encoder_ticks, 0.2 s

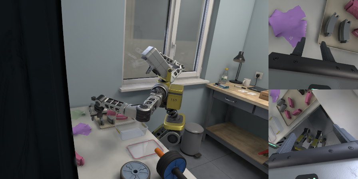R joints 57 119 -7 130 -33 82 18, 240 -267 329, 38 40 -83, 37 -89 -26, 110. L joints 96 90 -94 102 -72 66 -36, 435 403 106, 37 -36 -85, -70 -71 0, 45. Torso joints 300. Base. Camera -124 1368 705, 27 -91 -32, -95 -31 6
2693,3398,1967,3524,1668,2979,2248,110,3137,3067,981,3205,1231,2794,1636,45,300,0,0,2048

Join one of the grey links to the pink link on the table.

2694,3398,1966,3525,1668,2979,2247,110,3152,2998,957,3243,1223,2774,1669,45,300,0,0,2048
